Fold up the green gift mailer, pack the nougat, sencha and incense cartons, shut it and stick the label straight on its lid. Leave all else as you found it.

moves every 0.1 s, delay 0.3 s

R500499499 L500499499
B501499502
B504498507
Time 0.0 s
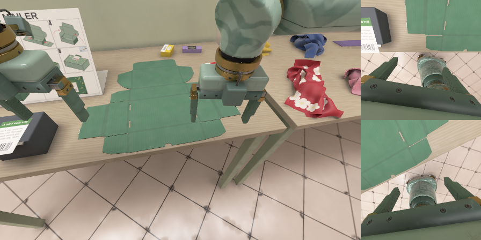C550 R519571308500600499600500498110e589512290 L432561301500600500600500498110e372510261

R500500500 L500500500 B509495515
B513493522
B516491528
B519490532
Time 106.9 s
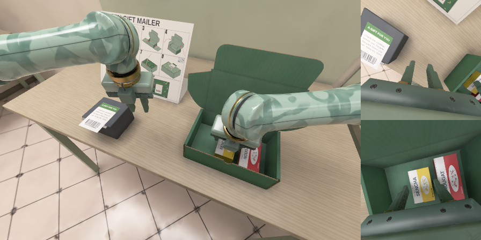C550 R533601313513594532592501461062e598544292 L466584330501598518600499497030e398536297

R548489489497495500500
R552499488497495501500
R553504488497495501500
R553502487497495500500
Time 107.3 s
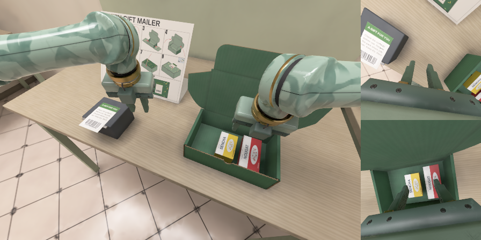C550 R545586311511595530594500466062e608534285 L466584330501598518600499497030e398536297

R552499486497494500500
R551495486497494500500
R551491487498495500500
R551490490498495500500
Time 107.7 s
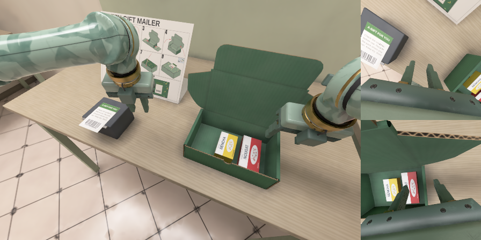C550 R566587306507596527596501473062e626539262 L466584330501598518600499497030e398536297

R550492499497495500500
R549496510497495500500
R545503522497494499500
R539508531497494499500
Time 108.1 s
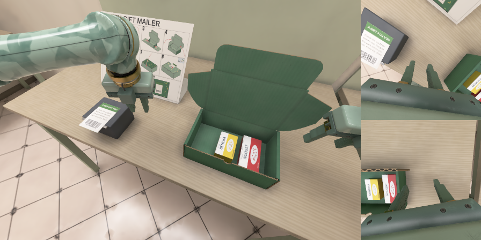C549 R588584302504597525598501481062e634540237 L466584330501598518600499497030e398536297

R535513537497495499500
R533516538498495500500
R533522535498494500500
R531524529498495499500
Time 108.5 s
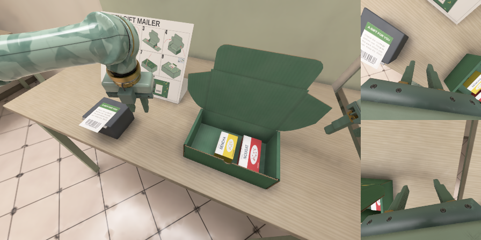C549 R606586312502598521599501490062e635540233 L466584330501598518600499497030e398536297

R519517518499497499500
R506506507
hold
R499499500501500499500
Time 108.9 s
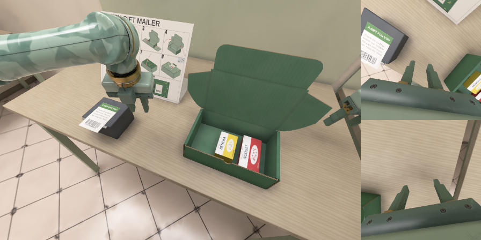C550 R619594325500599517600501497062e633542243 L466584330501598518600499497030e398536297

hold
hold
hold
B502499502
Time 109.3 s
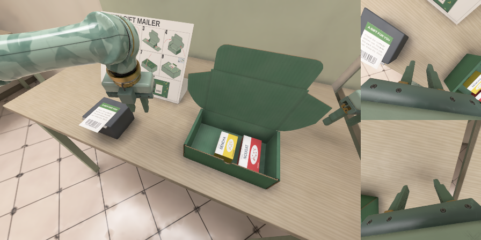C550 R620595326500598517600500497062e633543245 L466584330501598518600499497030e398536297

B505498506
B509497511
B513495515
B516494519
B518493522
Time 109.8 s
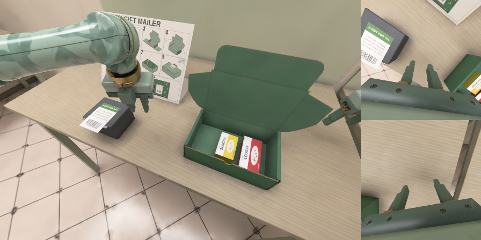C549 R619595326500598518600500497062e633543245 L466584330501598518600499497030e398536297

B521492524
B523492526
B523492527
B523491527
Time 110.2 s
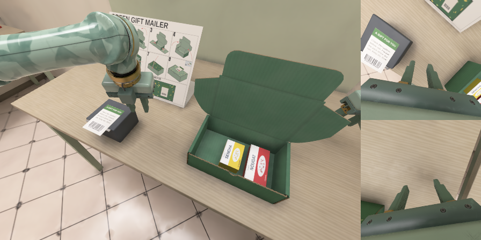C549 R619595326500598518600500497062e633543245 L466584330501598518600499497030e398536297

B523491526
B522492525
B519493523
B517494520
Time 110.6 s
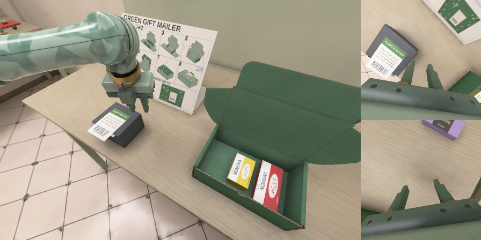C550 R619595326500598517600500497062e633543247 L466584330501598517600499497030e398536297

B514495516
B510496512
B506498508
hold
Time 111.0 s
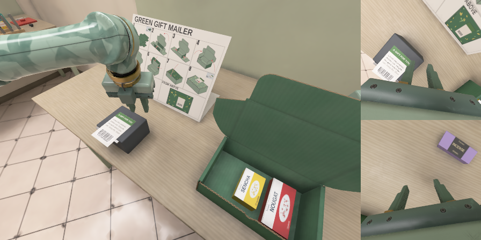C550 R619595326500598517600500497062e633543245 L466584330501598517600499497030e398536297

hold
hold
hold
hold
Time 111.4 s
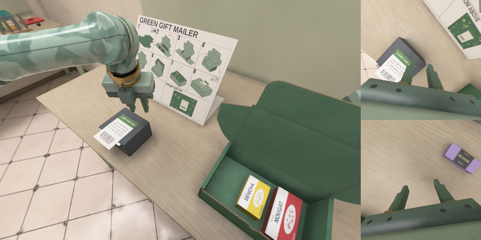C550 R619595326500598517600500497062e633543245 L466584330501598517600499497030e398536297

R503499500500498500508
R519500503500488500500
R536501506500478500506
R545502507500473500500
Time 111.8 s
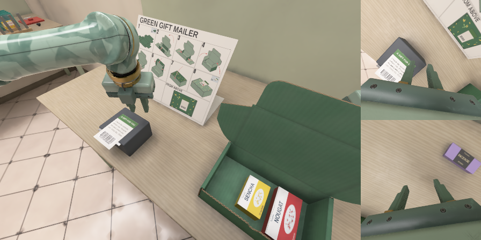C550 R619595326500598518600500498063e633543245 L466584330501598518600499497030e398536297

R546501508500471500500
R546501508500471499500
R545503508500472499500
R541510507500475499500
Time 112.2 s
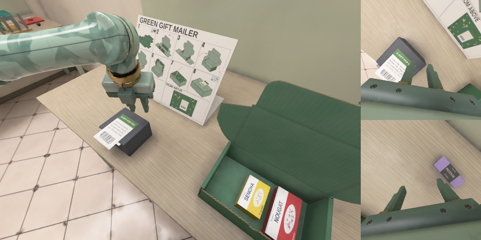C550 R634596329494598516596501528076e632543246 L466584330501598518600499497030e398536297

R534519506501479499500
R519529505501488499500
R504535505500495499494
R498531504
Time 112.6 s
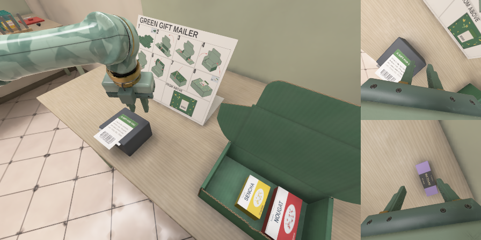C550 R652599332488598513578501562076e628545257 L466584330501598518600499497030e398536297

R498522503500500499466
R499511501
hold
hold
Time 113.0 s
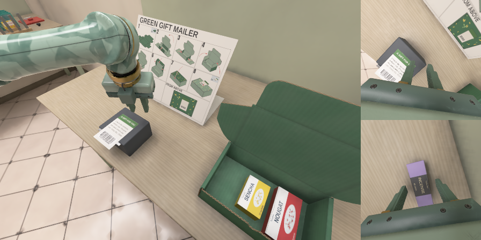C550 R654612334487598512573501568056e624551265 L466584330501598518600499497030e398536297

hold
hold
R497479500500501499500
R491459500500504500500
R475456501500512500500e513479479
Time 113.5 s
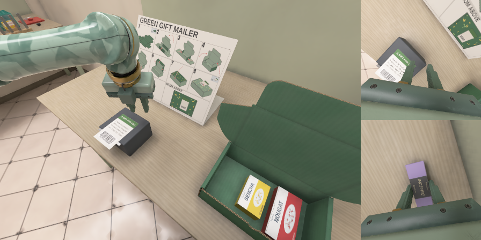C549 R654613335488598513573500568039e624552266 L466584330501598518600499497030e398536297

R458469502500520500500e512486476
R446483502500525501500e510492479
R443491502500526501500e506494487
R441495503500526501500
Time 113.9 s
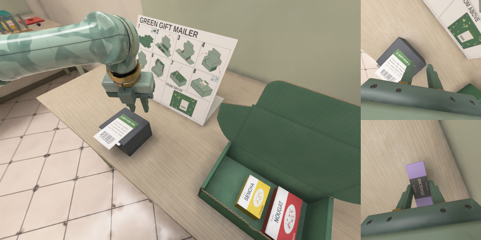C549 R647600335491599514581499559039e627546260 L466584330501598518600499497030e398536297

R441495504500526501500
R441495503500526501500
R445496503500524501500
R465498502500516501500
